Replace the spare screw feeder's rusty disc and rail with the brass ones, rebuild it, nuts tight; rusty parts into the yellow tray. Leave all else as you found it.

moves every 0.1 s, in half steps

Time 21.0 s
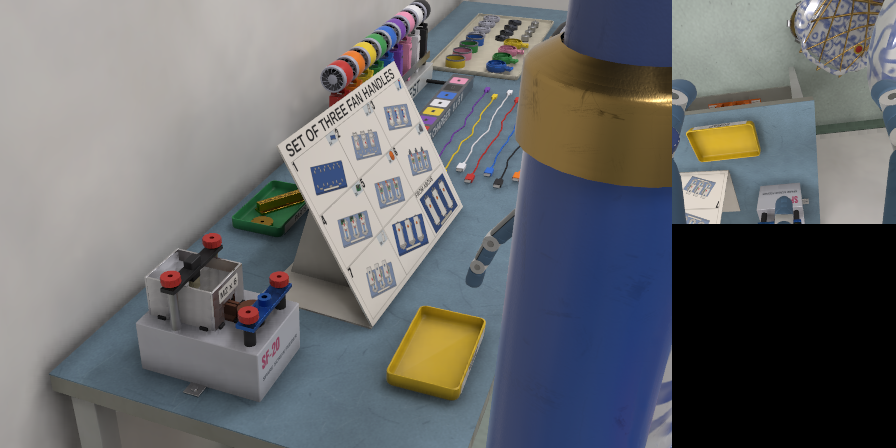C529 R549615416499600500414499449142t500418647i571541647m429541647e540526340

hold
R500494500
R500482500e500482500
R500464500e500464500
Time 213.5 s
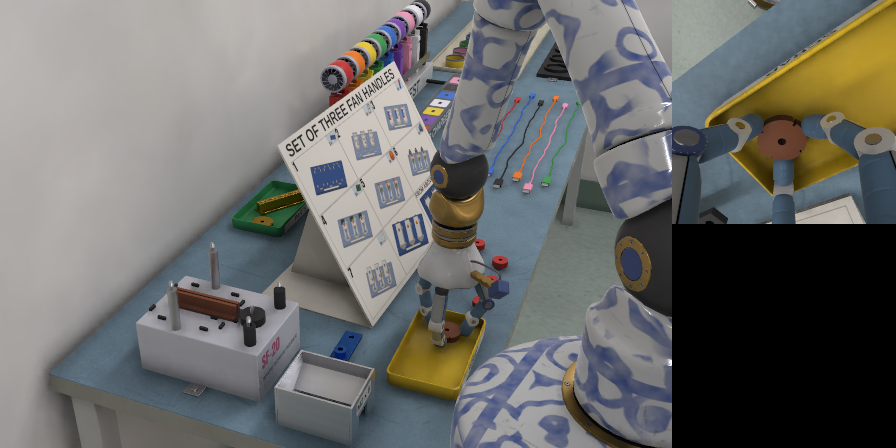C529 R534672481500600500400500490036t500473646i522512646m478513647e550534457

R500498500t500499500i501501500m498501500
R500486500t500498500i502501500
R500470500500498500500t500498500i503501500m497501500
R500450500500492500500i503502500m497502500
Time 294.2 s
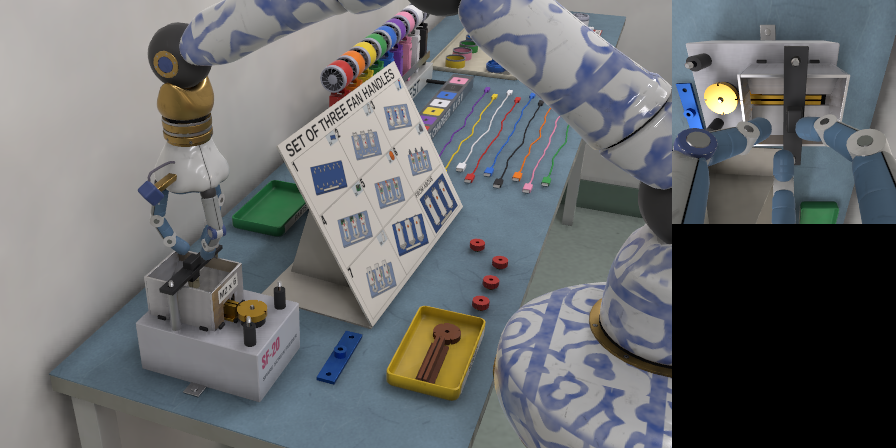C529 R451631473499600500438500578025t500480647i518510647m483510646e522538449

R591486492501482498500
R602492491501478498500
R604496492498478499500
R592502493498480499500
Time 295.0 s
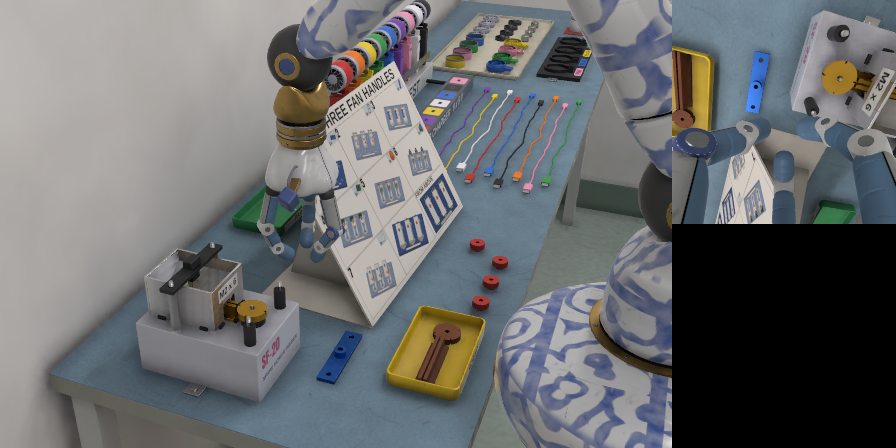C529 R486632470499600500420499561025t500479647i518510647m482510646e544519446

R545534497498488499500
R536542497500488500500
R529548497501488498500
R522554498501488498500e486516522
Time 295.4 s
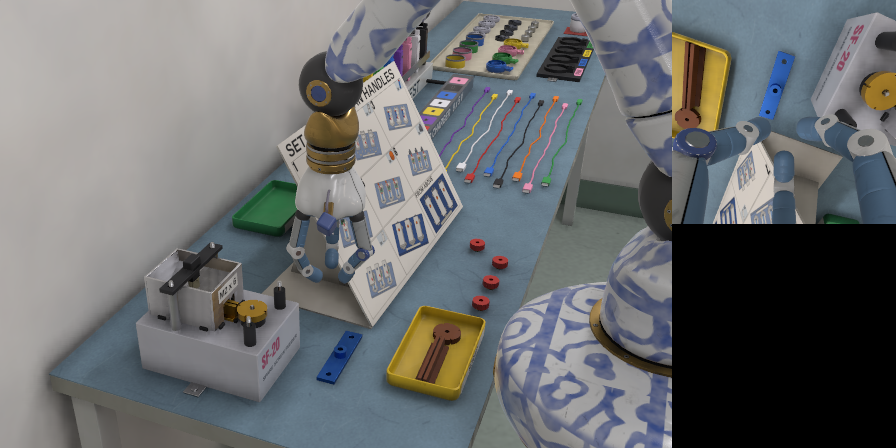C529 R494641470500600500415500553025t500479647i518510647m482510646e545519448

R516562500500486500500e479524527
R512574499500484500500
R505580498500482500500
R501578498500484500500
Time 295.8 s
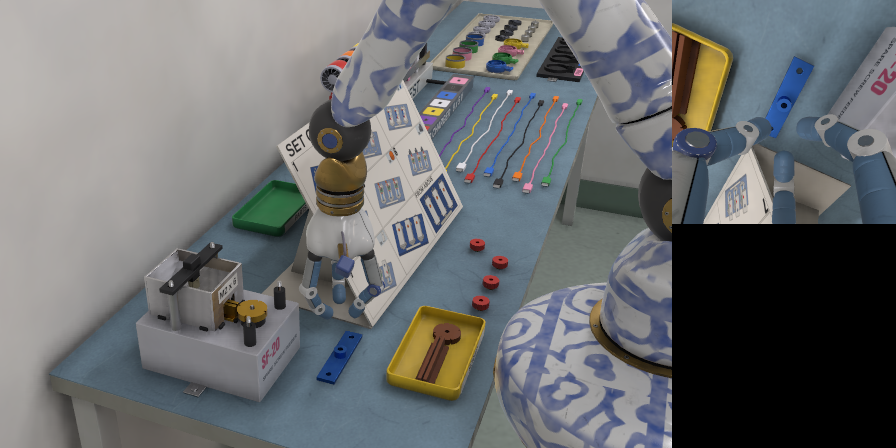C529 R496656469500600500410500544025t500479647i518510647m482510646e538526453

R500566500499486502500
R500540500
hold
hold
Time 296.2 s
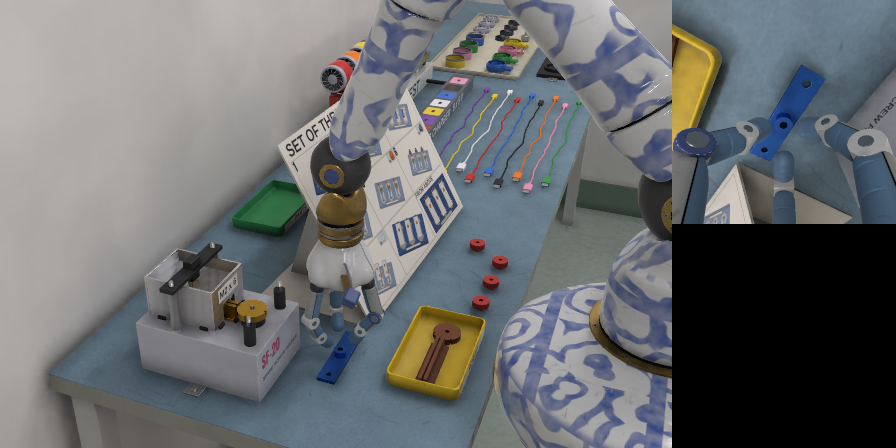C529 R496665470500600500407500538025t500479647i518510647m482510646e533532457

hold
hold
hold
R500516500500498500500
R501532503
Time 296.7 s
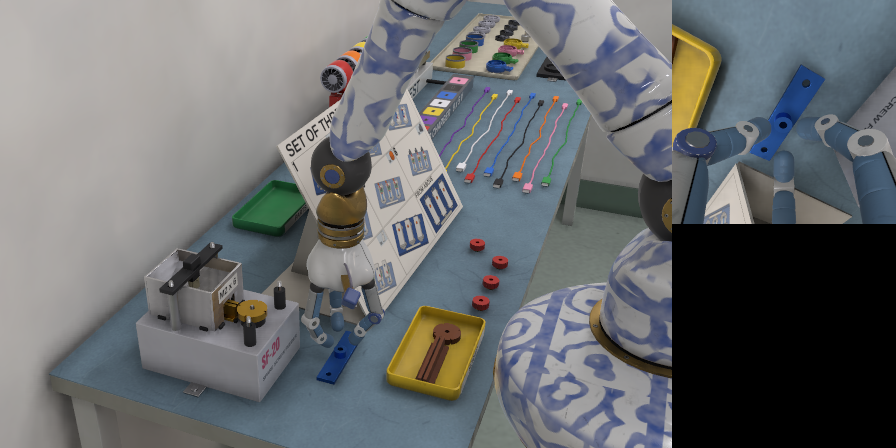C529 R496666469499600500407500538025t500479647i518510647m482510646e532532457

R501536503
R500526500
R501514498
hold
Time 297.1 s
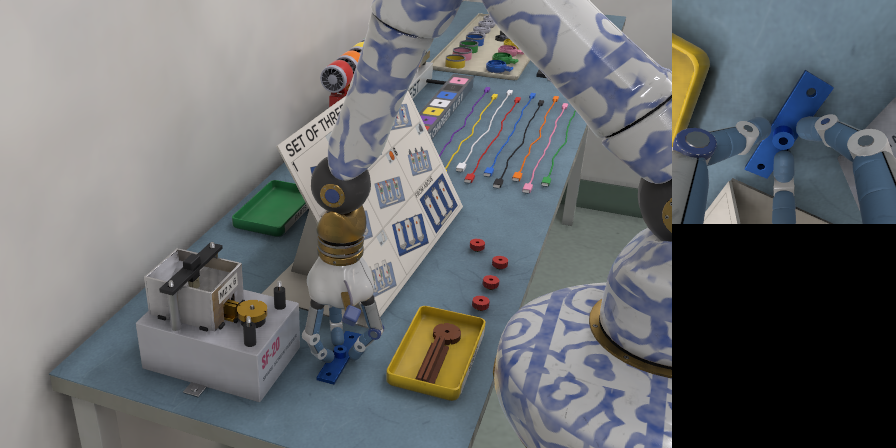C529 R496672470500600500407500537025t500479647i518510647m482510646e529536458

hold
Rt500503500i498499500m502499500
Rt500505500i496498500m504498500
R499502502t500505500
Rt500505500i496498500m504498500
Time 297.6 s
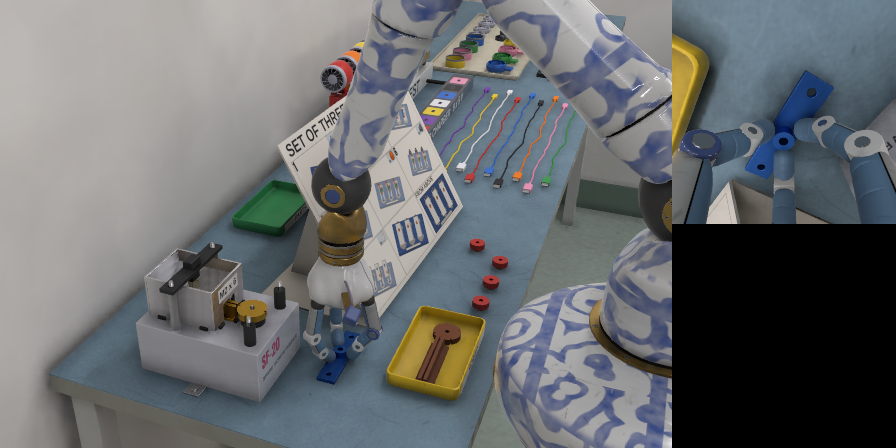C529 R496672470499600500407500537019t500483647i515509646m485509646e529536458

Rt500503500i496498500m504498500
Rt500500499i496498500m504498500
Rt500500499i496498500m499500500
Rt500505498i497498498m503498498
Rt500509497i494497496m507496496
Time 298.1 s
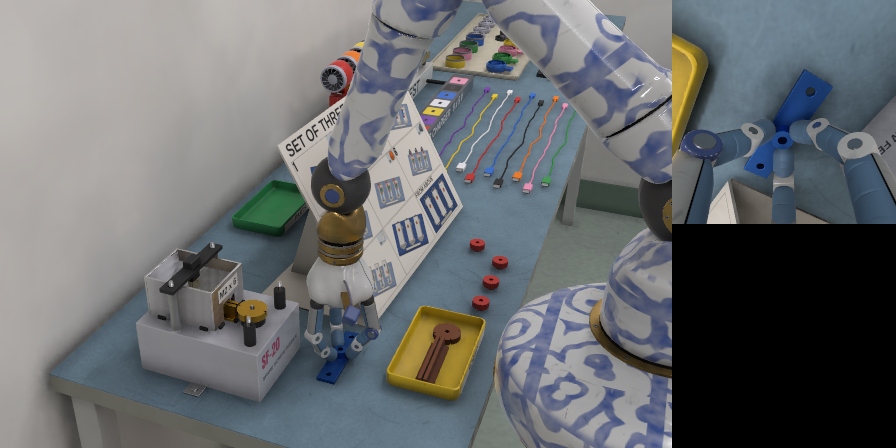C529 R496672470499600500407499537015t500483647i512507647m486508647e529536458

hold
hold
Rt500506498i494496497
R500500500
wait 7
R500484500
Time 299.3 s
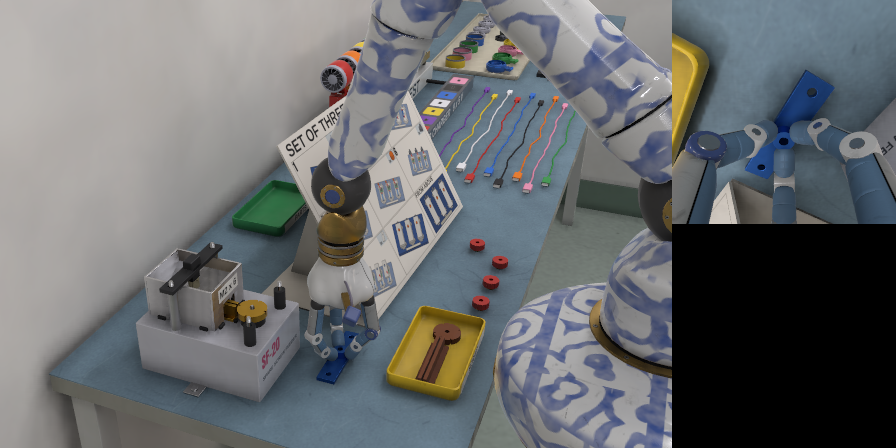C529 R496672470500600500407500537013t500485647i512507646m487508646e529536458

R500462500
R500438500
R500424500
R496420498
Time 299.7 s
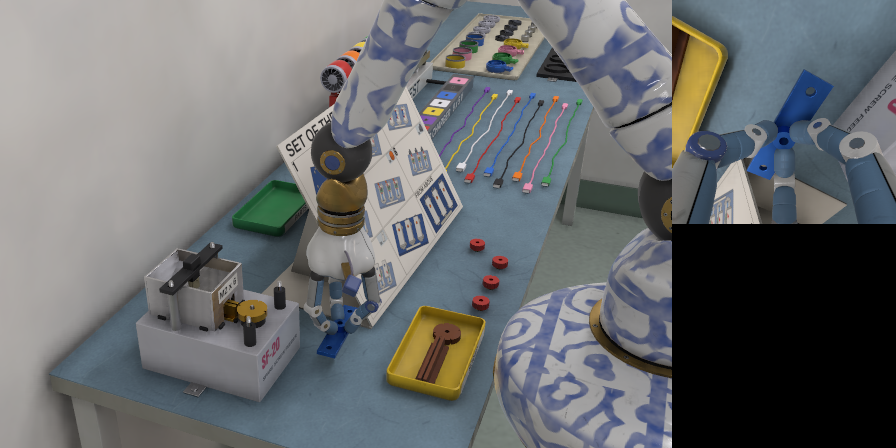C529 R496659470499600500407499537013t500485647i512507646m487508646e536529456

R494426499
R489434499501502498500
R486442497
R480452494
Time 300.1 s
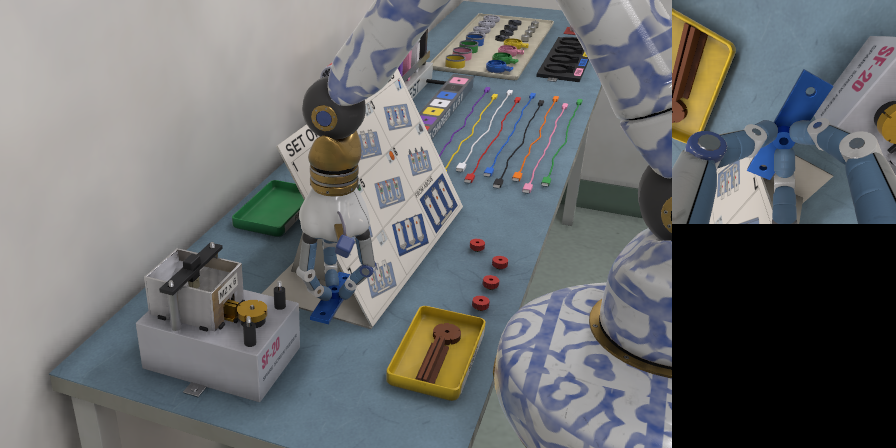C529 R494645469500600501407500538013t500485647i512507646m487508646e543522451

R476460494
R470466493
R465474490
R459484487
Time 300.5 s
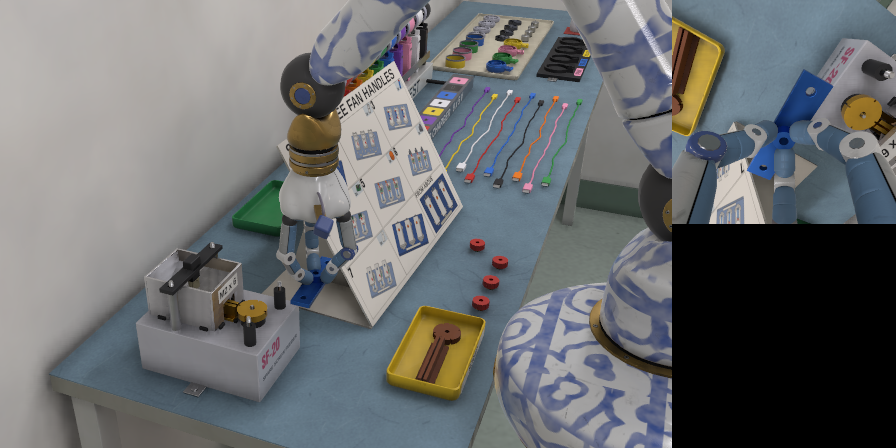C529 R487639467500600500407500538013t500485647i512507646m487508646e544521449

R453492486
R441498484
R431504481500502500500
R443510483
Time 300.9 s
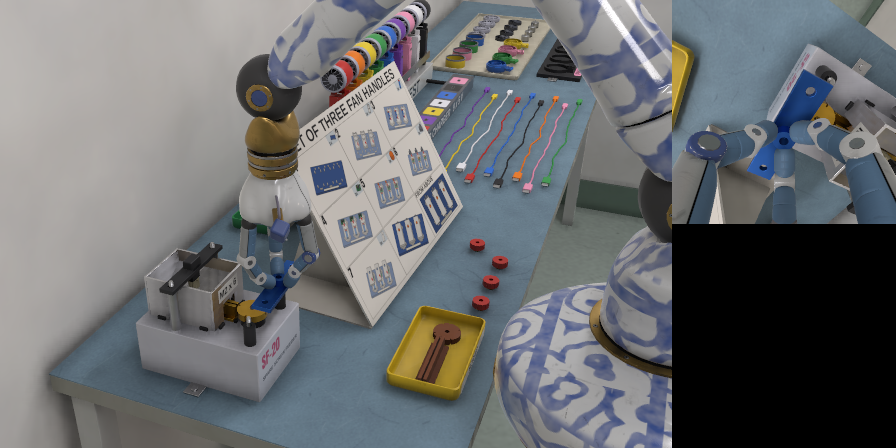C529 R475639463501600500408501538013t500485647i512507646m487508646e537525448

R463514489
R484510496
R494504499
hold
hold
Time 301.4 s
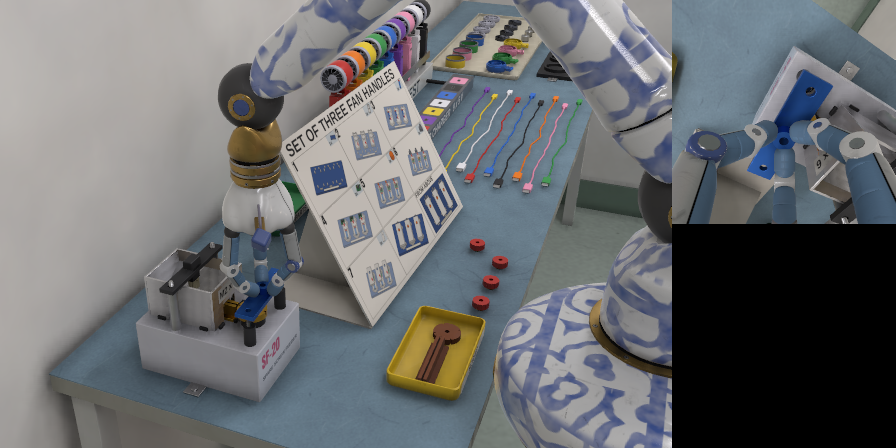C529 R471641462500600500408500539013t500485647i512507646m487508646e533528448

R502502501499504502500t500506497i493497497m506495497
R502508501499506502500
R502512501
R500516500
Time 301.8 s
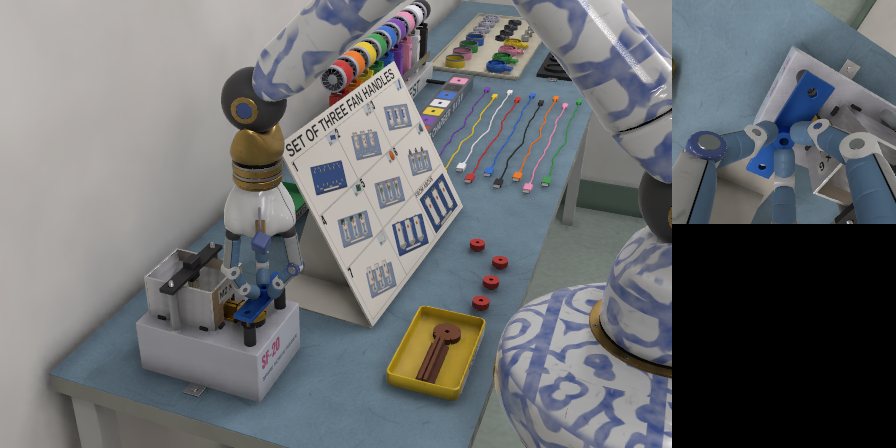C529 R471642463500600500409500541013t500486647i512508646m487508646e533528448

R500518500
R500518500
hold
R500504500
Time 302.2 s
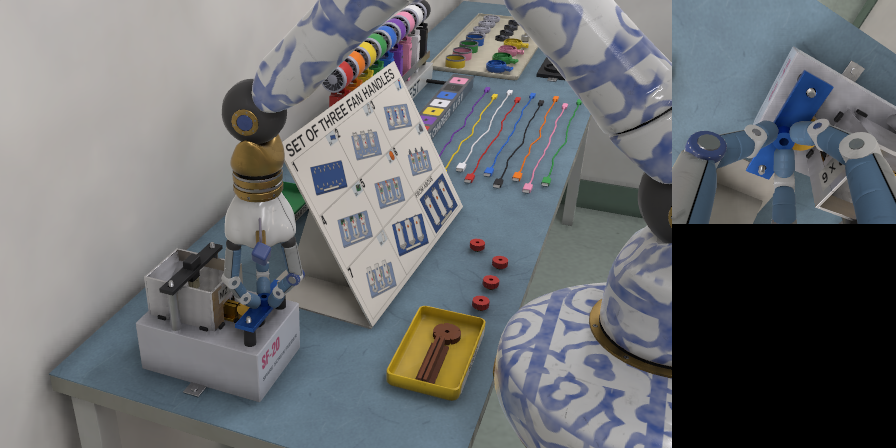C529 R471645463500600500409500541013t500486647i512507646m487508646e531530449

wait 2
R500500500t500503499i497498499m503497499
R500500500500502500500t500501500i499500500m501500500
Rt500499500i501500500m499500500
Rt500498500i501501500m498501500
R500500500t500498500i502501500m498501500
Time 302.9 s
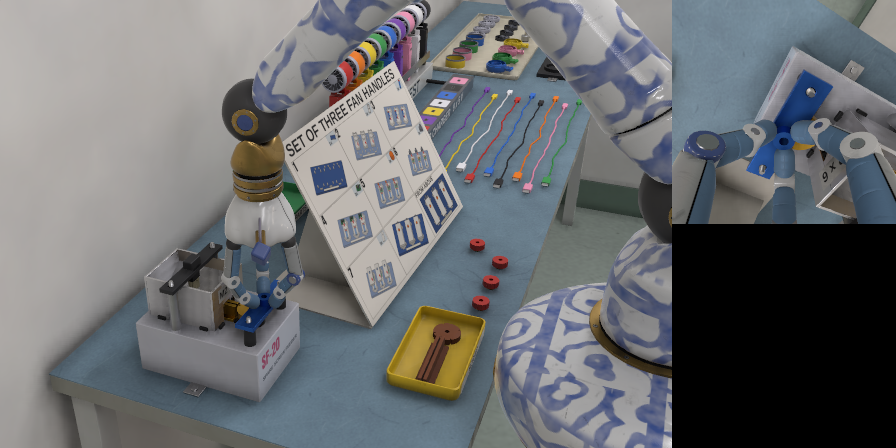C529 R471645463500600500409500542016t500484647i513508646m486509646e531530449

R500498500t500497500i503502500m497501500
R500484500500498500500t500492500i509505500m492504500
R504472502500494500500i508504500
R520466509500486500500i505503500m495503500
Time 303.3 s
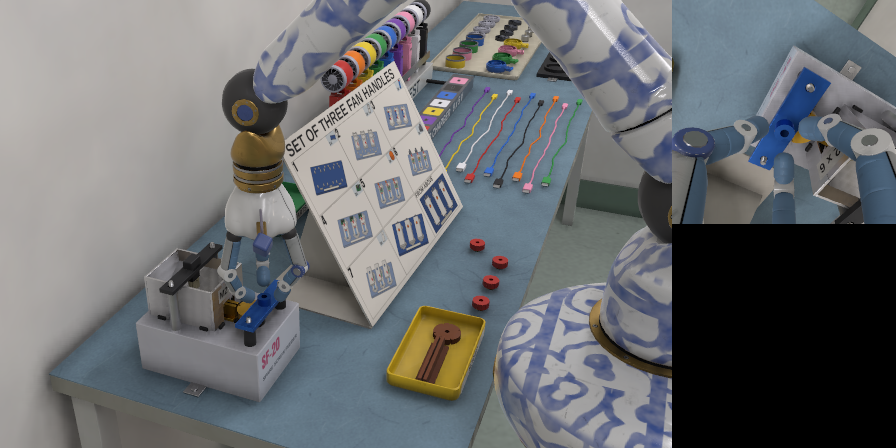C529 R472641463500600500408500539031t500476647i520512646m479512646e533528448

R540470519500474500500
R565478531500462500500
R584486538501452498500
R596492545499446497500
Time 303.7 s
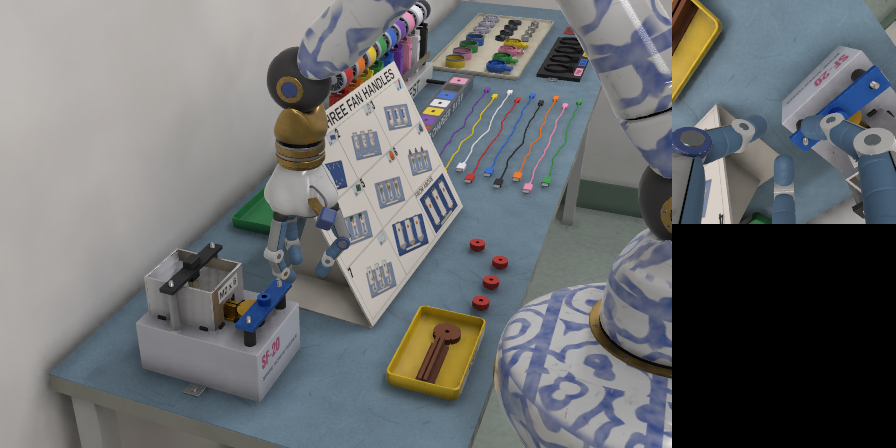C529 R486637470499600501401499511033t500476647i521512646m478513646e543522451

R598496546498444499500
R601498548498444499500
R601498548501444498500
R600498547501442498500
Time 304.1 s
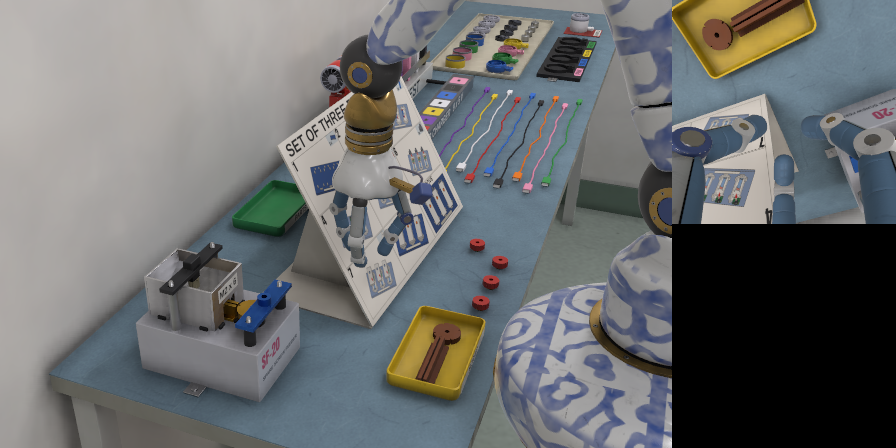C529 R507637480499600500404499471033t500476647i521512646m478513646e556516454

R600500547501442498500
R600500547499444497500
R600500547499444497500
R592502545500448500500
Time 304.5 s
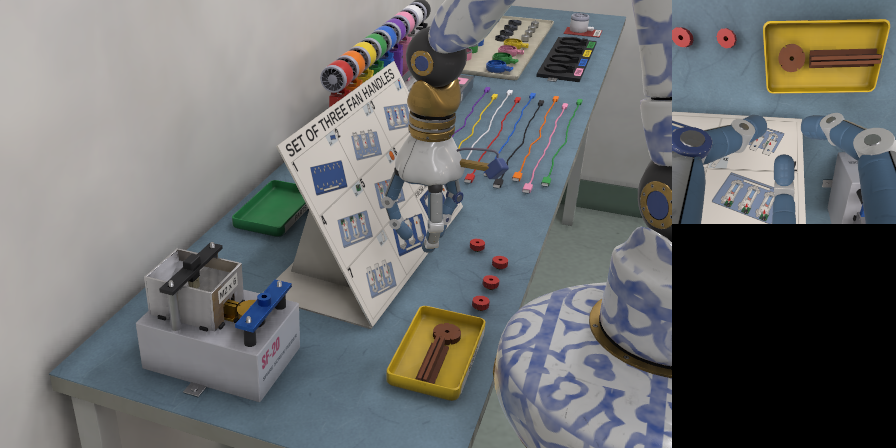C529 R528637489499600500424499435033t500475647i521512646m478513646e568514456

R584506538500452500500
R572514532501458498500
R562522529501462498500
R550532525501464498500
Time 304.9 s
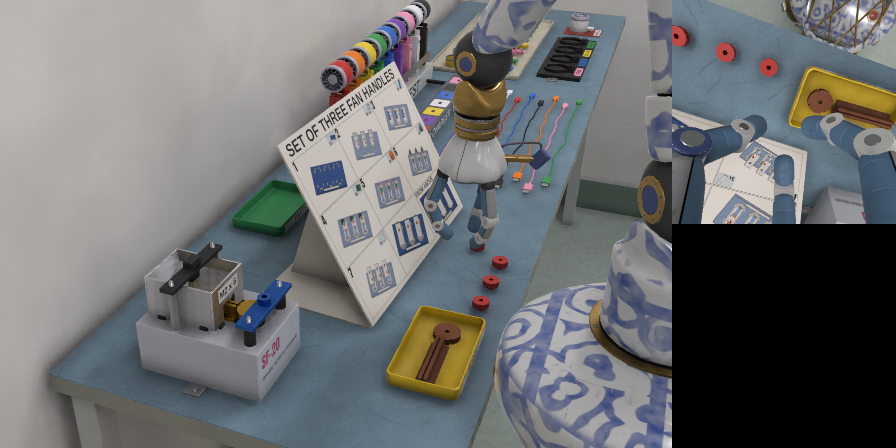C529 R542641496499600500446499416033t500475647i521512646m478513646e575514459

R543540521501466498500
R534550516500466500500
R526560511500466500500
R517572507500462500500
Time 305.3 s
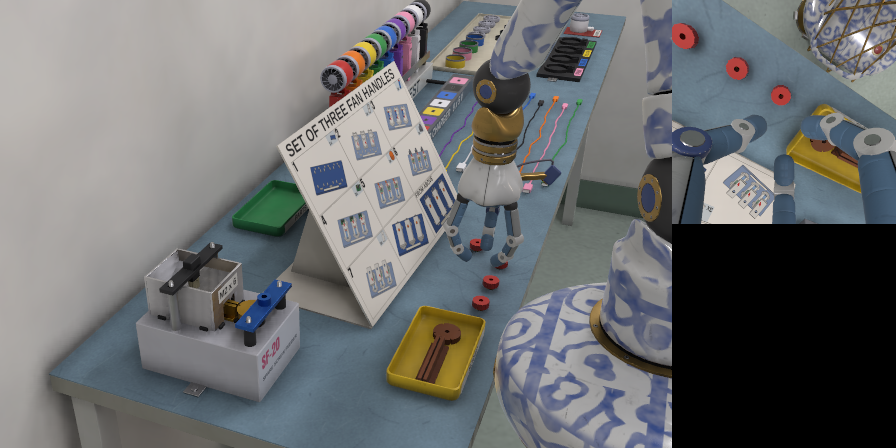C529 R549652500500600499469499405033t500475647i521512646m478513646e577518469

R510578503503458499500
R504576500503460499500
R501564498500466500500
R500538500500480500500
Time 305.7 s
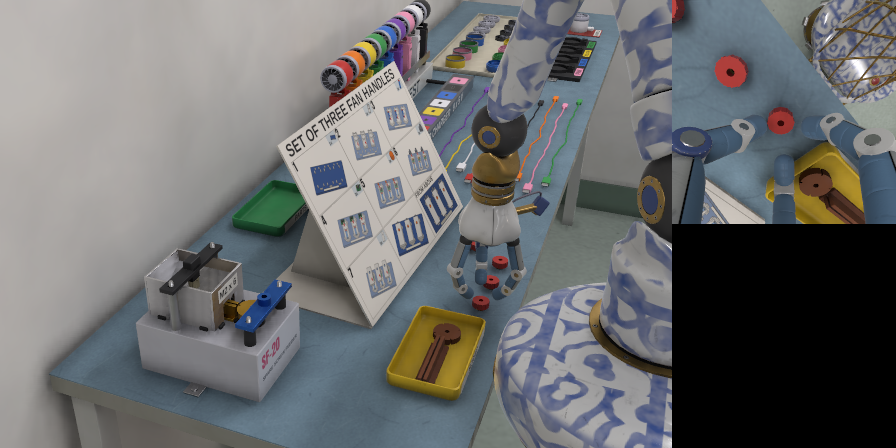C529 R550667500500600499495499400033t500475647i521512646m478513646e572528481

hold
hold
hold
R500500500
hold
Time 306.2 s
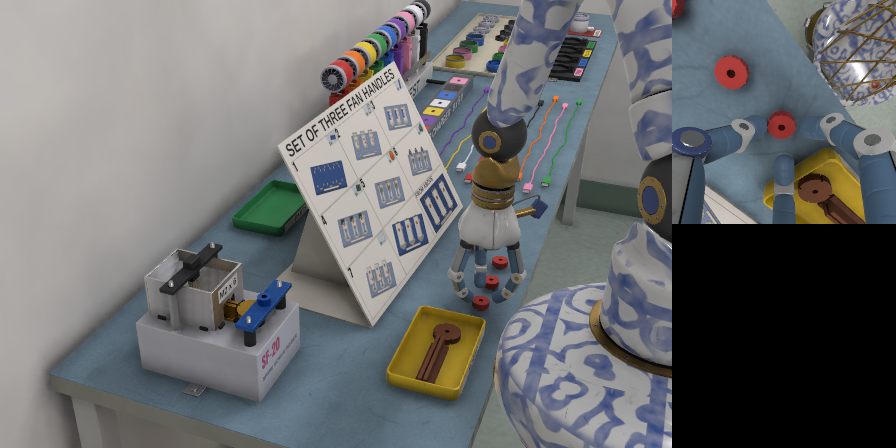C529 R550668500500600500496500400033t500475647i521512646m478513646e571529482

R500506500
R501514503
R502522505
R501524503
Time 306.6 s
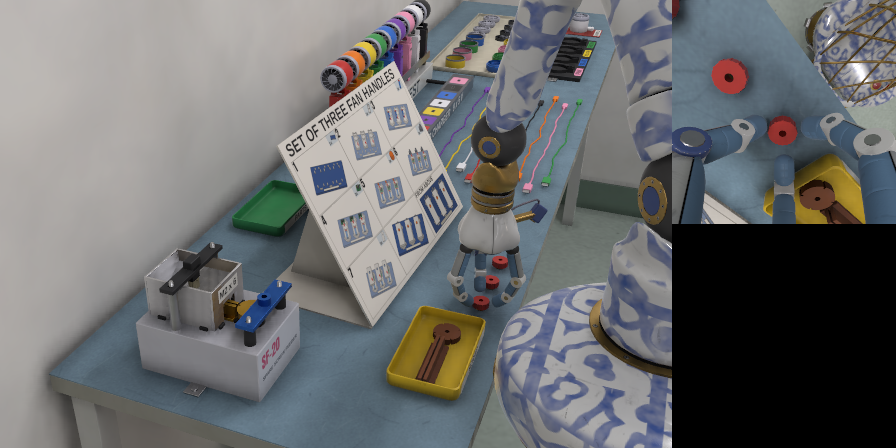C529 R550670501500600500496500400033t500475647i521512646m478513646e569531484

R500518500
R500508500
hold
hold
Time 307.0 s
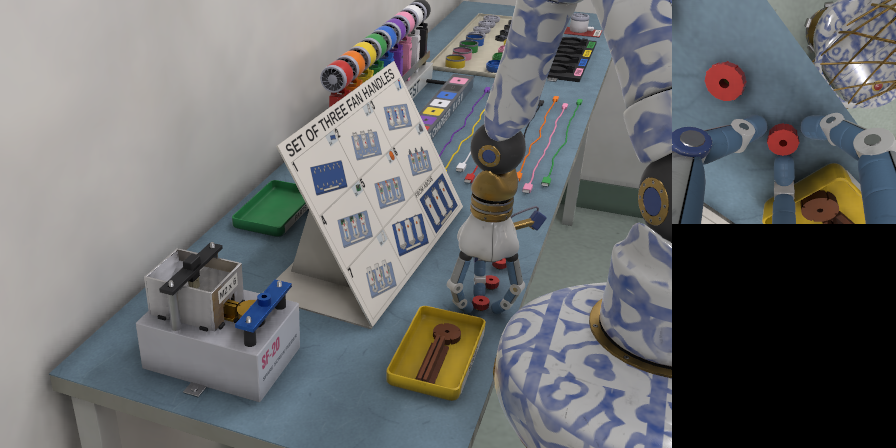C529 R550673501500600500496500400033t500475647i521512646m478513646e568533485

Rt500504499i498498500m502499500
Rt500506499i496497500m504498500
Rt500506500
Rt500505500i496498500m504497500
Rt500504500i496498500m504497500
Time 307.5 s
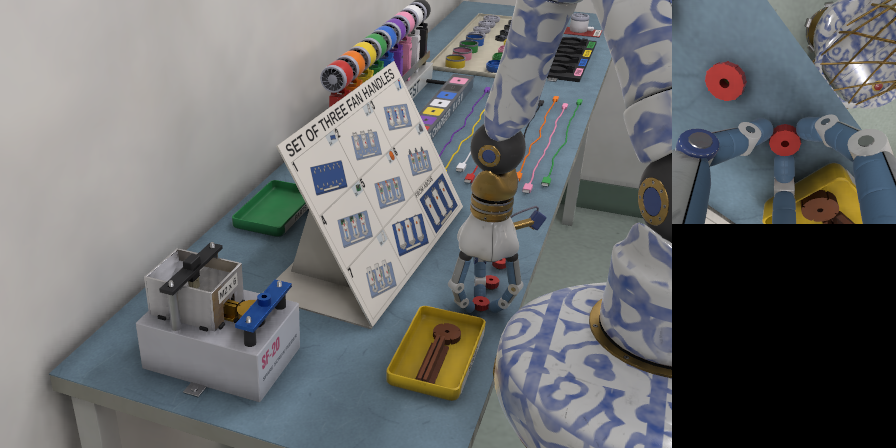C529 R550673501500600500496500400024t500481647i518510647m482511647e568533485

Rt500501499i499499499m501499499
Rt500505498i494496497m506496497
Rt500509496i489493494m511494494
Rt500511495i486492493m514492493
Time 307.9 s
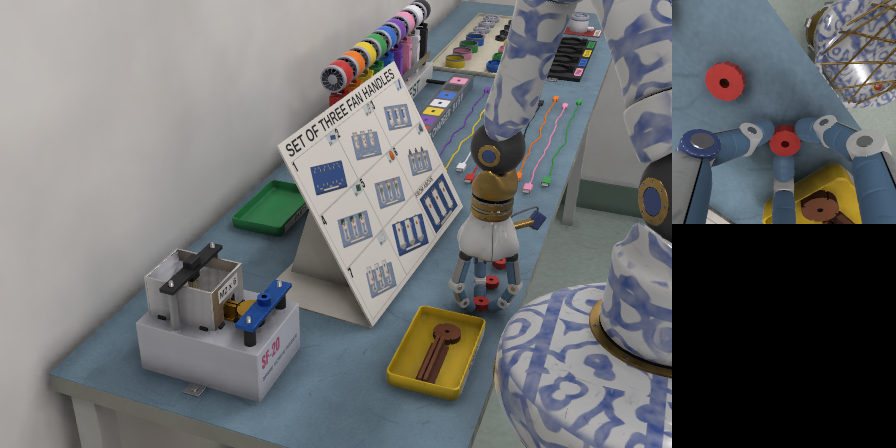C529 R550673501500600500496500400022t500482646i517509646m482510646e568533485

hold
hold
Ri487494493
hold
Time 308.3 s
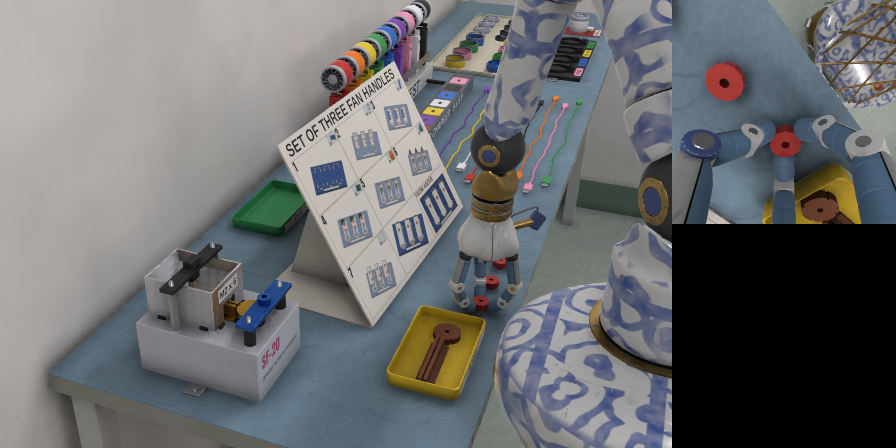C529 R550673501500600500496500400021t500484646i516509646m483510646e568533485

hold
R499480502500496500500
R499458502500492500500
R500430500500484500500
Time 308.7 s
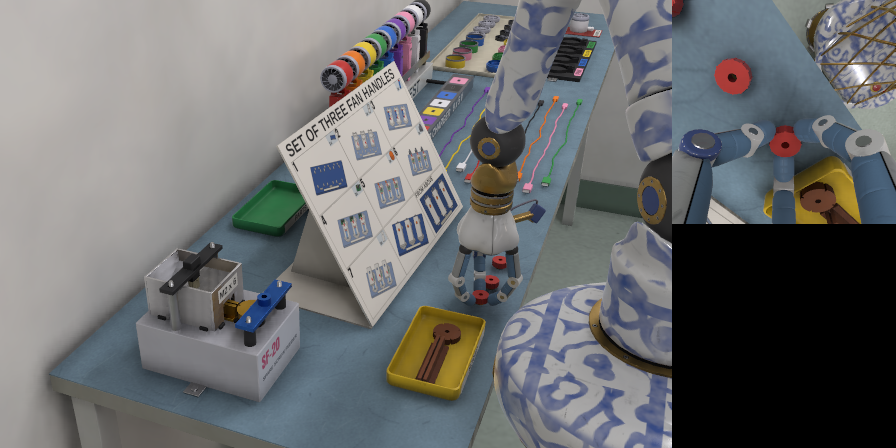C529 R550669501500600500499500400020t500484646i516509646m483510646e571530483

R500412500500478500500
R498400499500474500500
R496400500500472500500
R487408495499474502500
